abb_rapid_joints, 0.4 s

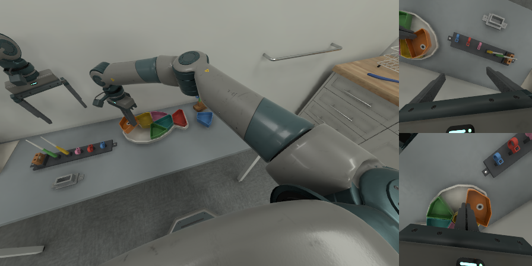R joints 91 -11 -103 52 -81 81 -71, 670 158 88, -1 0 -100, 72 69 -1, 2. L joints 103 43 -106 70 -79 86 -128, 722 401 189, 0 -1 -100, -45 89 -1, 128. Torso joints 686. Base. Camera 128 -19 604, 58 -20 -79, -32 -95 0
T_ROB_R: MoveAbsJ [90.9,-11.3,-102.5,51.9,-81.2,80.7,-71.2], vmax, fine, tool0;
T_ROB_R: g_MoveTo 2.0;
T_ROB_L: MoveAbsJ [102.6,43.5,-105.6,70.0,-79.2,86.3,-128.3], vmax, fine, tool0;
T_ROB_L: g_MoveTo 128.0;
Set_torso [686.3];
Set_base [0.0,0.0,0.0];

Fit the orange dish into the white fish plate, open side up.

T_ROB_R: MoveAbsJ [90.2,-12.1,-102.7,50.4,-81.6,80.1,-72.5], vmax, fine, tool0;
T_ROB_R: g_MoveTo 0.0;
Set_base [0.0,0.1,0.0];
